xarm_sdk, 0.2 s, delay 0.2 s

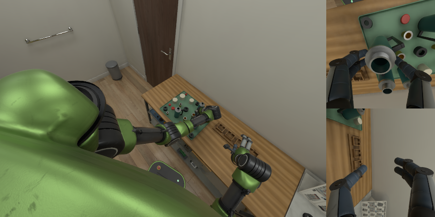R 460 -256 382, 89 -9 -45, 45 -4 89, 62, tips 0 -40 146, 12 39 147, -12 39 147. L 606 -14 175, 0 0 -100, 57 82 0, 56, tips 0 37 145, 12 -36 147, -12 -35 146. Base. Head 31 58. Camera 94 34 1008, 46 27 -85, 51 -86 0
right.set_servo_cartesian([460.3, -255.6, 382.2, 116.9, 0.1, 84.5])
right.set_gripper_position(416)
right.move_thumb(0.0, -39.9, 145.6)
right.move_index(11.5, 38.9, 146.7)
right.move_middle(-11.5, 38.9, 146.7)
left.set_servo_cartesian([606.0, -13.9, 174.6, -179.8, 0.1, 145.0])
left.set_gripper_position(376)
left.move_thumb(0.0, 37.4, 144.9)
left.move_index(11.5, -35.9, 146.5)
left.move_middle(-11.5, -35.0, 146.5)
base.move(0.0, 0.0, 0.0)
head.move(30.5, 57.6)

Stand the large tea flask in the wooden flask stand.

right.set_servo_cartesian([459.6, -255.6, 382.4, 116.9, 0.1, 84.5])
right.set_gripper_position(420)
right.move_thumb(0.0, -40.2, 145.7)
right.move_index(11.5, 39.3, 146.7)
right.move_middle(-11.5, 39.3, 146.7)
left.set_servo_cartesian([578.5, -2.1, 228.3, -179.8, 0.1, 144.9])
left.set_gripper_position(276)
left.move_thumb(0.0, 14.6, 139.9)
left.move_index(11.5, -17.2, 142.5)
left.move_middle(-11.5, -16.9, 142.5)
head.move(30.4, 57.6)
